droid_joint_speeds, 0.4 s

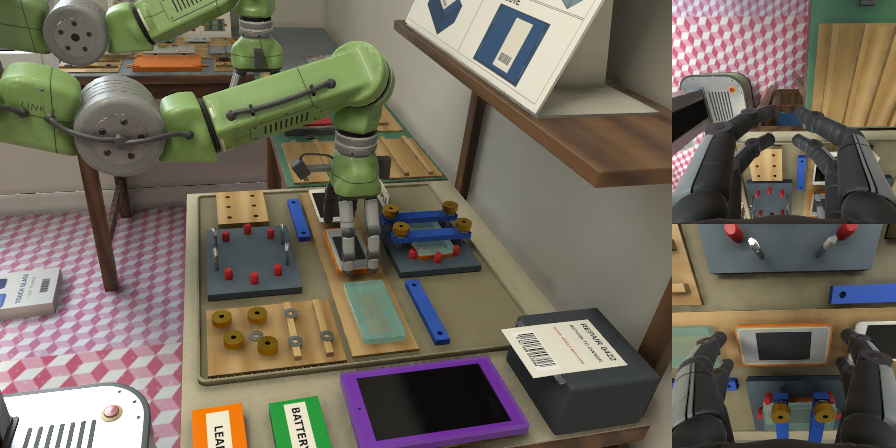R joints -9 22 36 46 132 131 51, 606 -118 43, 0 0 -100, 0 100 0, 126, tips 18 -72 147, 18 72 147, -18 72 147, -18 -72 147. L joints 3 -16 84 46 118 151 -67, 500 217 121, 1 0 -100, 100 -4 1, 21, tips 19 19 147, 18 -18 146, -18 -18 146, -18 18 146. Torso joints 688. Base. Camera 409 -824 512, 21 83 -52, 98 -21 5

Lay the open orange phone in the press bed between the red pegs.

[0.01, 0.02, -0.08, 0.00, 0.07, -0.09, 0.05, 0.05, 0.000, 0.013, 0.000, 0.000, -0.011, 0.000, 0.000, -0.011, 0.000, 0.000, 0.011, 0.000, 0.00, 0.00, 0.00, 0.00, 0.00, 0.00, 0.00, 0.84, 0.000, 0.000, 0.000, 0.000, 0.000, 0.000, 0.000, 0.000, 0.000, 0.000, 0.000, 0.000, 0.000, 0.000, 0.000, 0.000]
